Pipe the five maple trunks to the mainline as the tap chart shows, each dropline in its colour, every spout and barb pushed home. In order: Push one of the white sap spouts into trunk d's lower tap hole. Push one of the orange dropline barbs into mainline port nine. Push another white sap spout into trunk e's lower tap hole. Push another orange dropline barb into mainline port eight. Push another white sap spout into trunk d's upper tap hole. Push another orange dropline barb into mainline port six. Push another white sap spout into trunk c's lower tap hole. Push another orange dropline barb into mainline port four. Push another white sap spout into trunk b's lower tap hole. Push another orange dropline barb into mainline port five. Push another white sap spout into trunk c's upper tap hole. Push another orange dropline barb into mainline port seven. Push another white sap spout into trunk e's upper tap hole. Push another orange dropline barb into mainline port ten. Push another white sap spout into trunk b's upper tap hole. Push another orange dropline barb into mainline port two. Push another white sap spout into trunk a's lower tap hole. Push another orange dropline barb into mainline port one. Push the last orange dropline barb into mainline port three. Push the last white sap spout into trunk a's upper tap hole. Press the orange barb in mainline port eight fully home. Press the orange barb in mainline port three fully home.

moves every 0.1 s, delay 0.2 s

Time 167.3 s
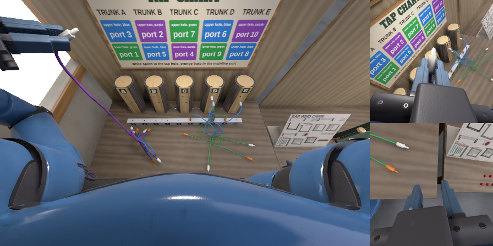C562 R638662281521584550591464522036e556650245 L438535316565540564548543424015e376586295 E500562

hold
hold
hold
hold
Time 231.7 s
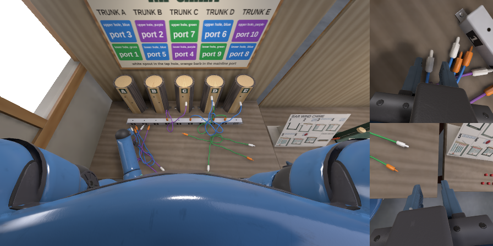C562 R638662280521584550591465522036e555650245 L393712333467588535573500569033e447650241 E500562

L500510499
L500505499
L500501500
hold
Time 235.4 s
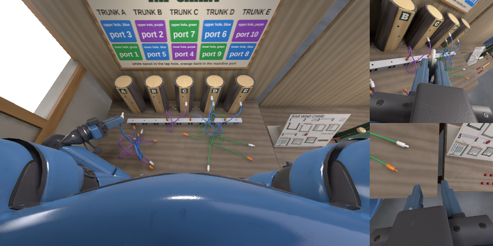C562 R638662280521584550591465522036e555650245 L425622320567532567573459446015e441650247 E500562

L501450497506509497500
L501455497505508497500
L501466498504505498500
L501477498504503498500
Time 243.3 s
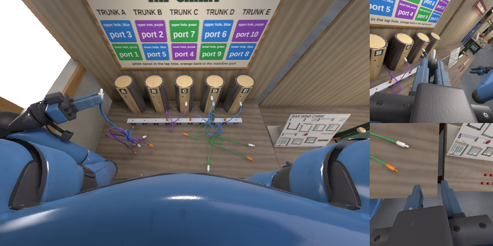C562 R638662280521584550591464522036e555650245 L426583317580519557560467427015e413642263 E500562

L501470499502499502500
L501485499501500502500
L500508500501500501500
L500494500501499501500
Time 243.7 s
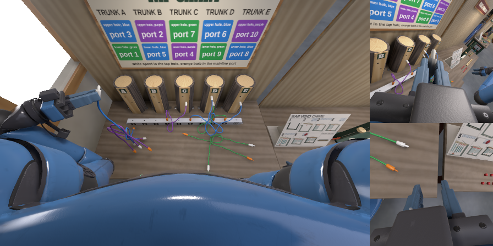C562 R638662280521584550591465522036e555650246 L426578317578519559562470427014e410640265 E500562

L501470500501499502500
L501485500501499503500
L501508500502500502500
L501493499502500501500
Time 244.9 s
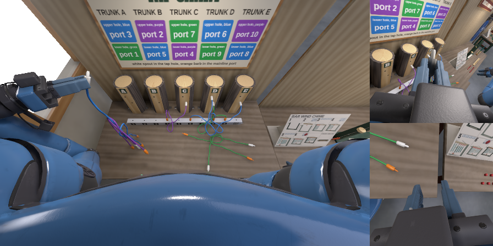C562 R638662280521584550591464522036e555650245 L427564317575522562566480428015e397630272 E500562

L501470500501500502500
L501484500501500502500
L500507500502499502500
L500493499
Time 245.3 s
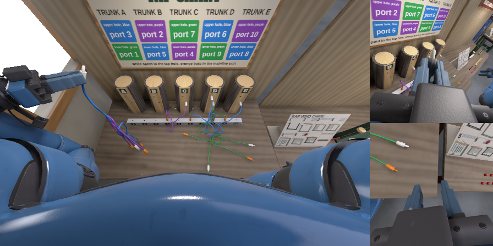C562 R638662280521584550591464522036e555650246 L427559317574523563567482428015e393626275 E500562

L501470499501499502500
L501485499
L501508500502500501500
L500493500502500501500
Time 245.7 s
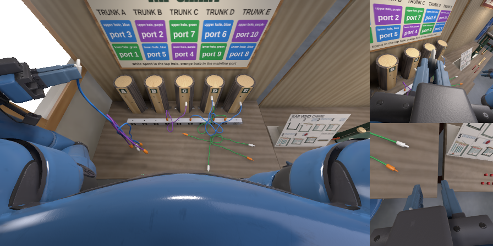C562 R638662280521584550591464522036e555650245 L427555317572524565569486429015e389622277 E500562

L501470500501499502500
L501485500501499503500
L500508500
L500493499501499501500
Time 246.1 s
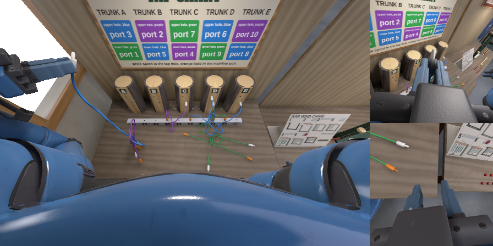C562 R638662280521584550591464522036e555650245 L428550317571524566569489429015e385617279 E500562

L500470499501499502500
L501485500501500503500
L501508500502500502500
L501493500502499501500
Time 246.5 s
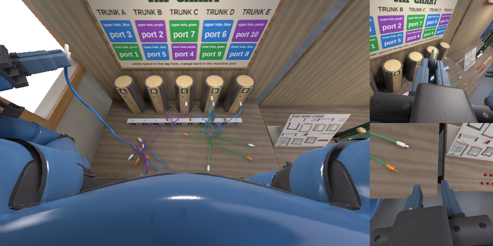C562 R638662280521584550591464522036e555650245 L427545317570525567570492429015e381611281 E500562

L500470500501499501500
L500485499501500502500
L501508499502500502500
L501493500502499501500
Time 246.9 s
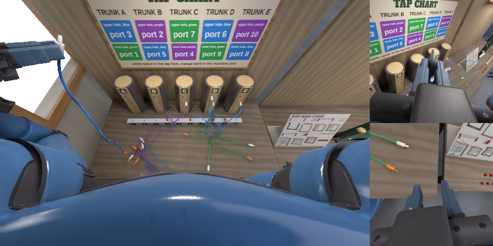C562 R638662280521584550591464522036e555650245 L428540317569526568571495430015e378606282 E500562

L500469500501499502500
L500477500
L501497500501499501500
hold
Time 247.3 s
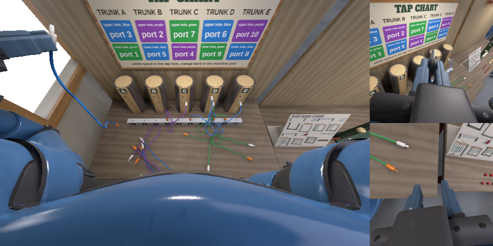C562 R638662280521584550591464522036e555650245 L428535317567526569572499430015e375600284 E500562

hold
hold
hold
hold
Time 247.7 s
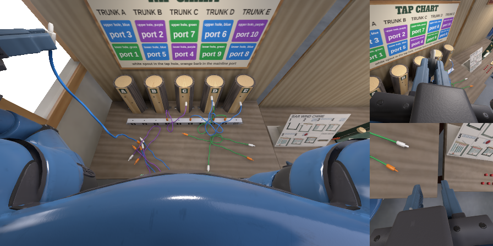C562 R638662280521584550591465522036e555650245 L428536317567526570572500431015e375599284 E500562

hold
hold
hold
hold
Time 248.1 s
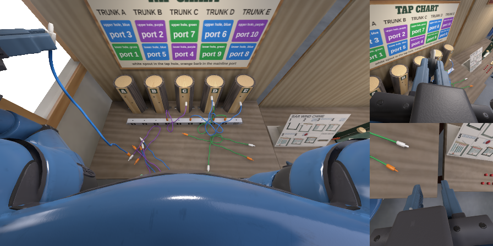C562 R638662280521584550591464522036e555650245 L428536317567526570572500431015e375599284 E500562

hold
hold
hold
hold
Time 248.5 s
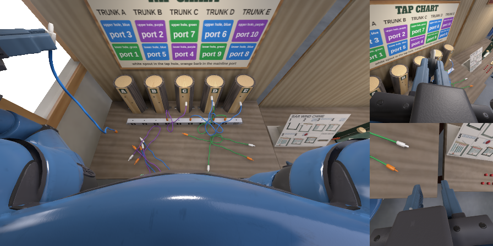C562 R638662280521584550591464522036e555650245 L428536317567526570572500431015e375599284 E500562

hold
hold
hold
hold
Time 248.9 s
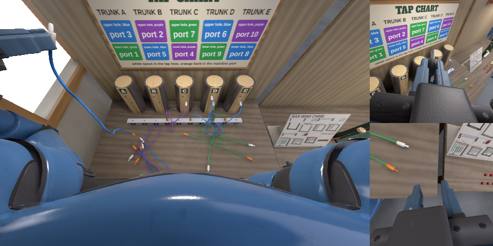C562 R638662280521584550591465522036e555650245 L428536317567526570572500431015e375599284 E500562

hold
hold
hold
hold
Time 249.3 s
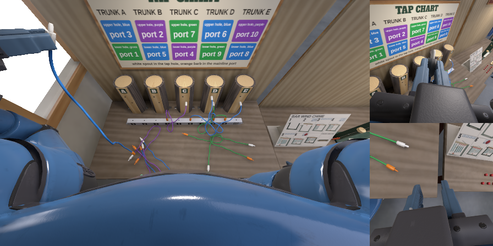C562 R638662280521584550591465522036e555650245 L428536317567526570572500431015e375599284 E500562

hold
hold
hold
hold
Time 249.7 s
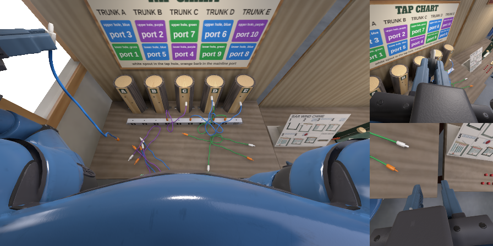C562 R638662280521584550591465522036e555650245 L428536317567526570572500431015e375599284 E500562

hold
hold
hold
hold
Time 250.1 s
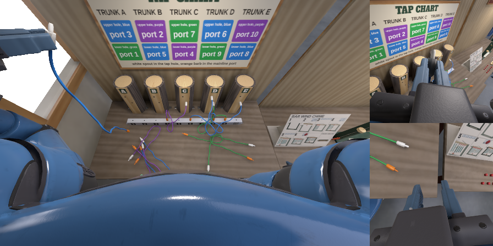C562 R638662280521584550591465522036e555650245 L428536317567526570572500431015e375599284 E500562

hold
hold
hold
hold
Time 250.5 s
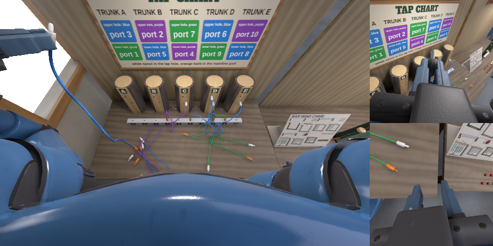C562 R638662280521584550591465522036e555650245 L428536317567526570572500431015e375599284 E500562

hold
hold
hold
hold
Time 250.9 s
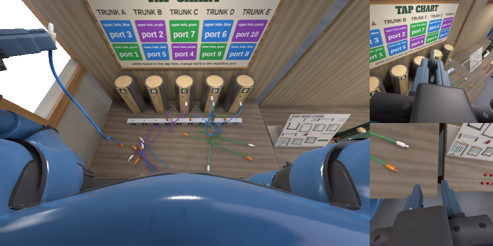C562 R638662280521584550591465522036e555650245 L428536317567526570572500431015e375599284 E500562

hold
hold
hold
hold
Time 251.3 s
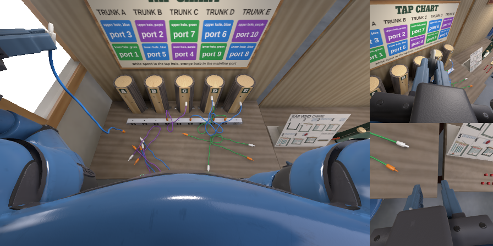C562 R638662280521584550591465522036e555650245 L428536317567526570572500431015e375599284 E500562

hold
hold
hold
hold
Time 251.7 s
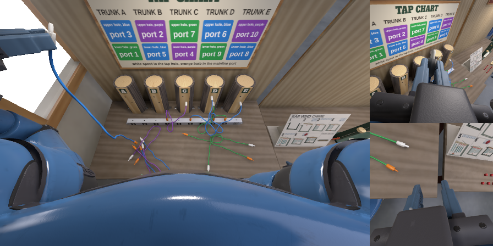C562 R638662280521584550591465522036e555650245 L428536317567526570572500431015e375599284 E500562

hold
hold
hold
hold
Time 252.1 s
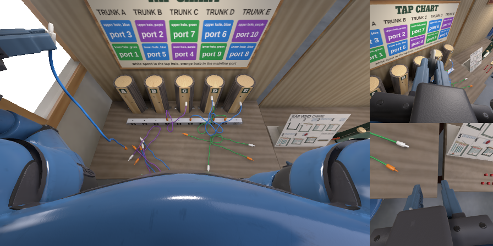C562 R638662280521584550591465522036e555650245 L428536317567526570572500431015e375599284 E500562

hold
hold
hold
hold
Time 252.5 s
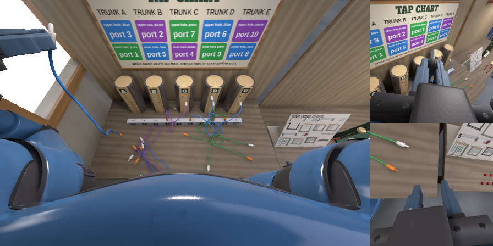C562 R638662280521584550591465522036e555650245 L428536317567526570572500431015e375599284 E500562

hold
hold
hold
hold
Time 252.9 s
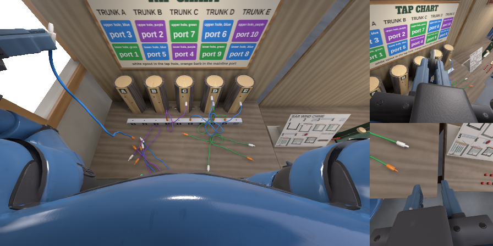C562 R638662280521584550591465522036e555650245 L428536317567526570572500431015e375599284 E500562

hold
hold
hold
B492500500
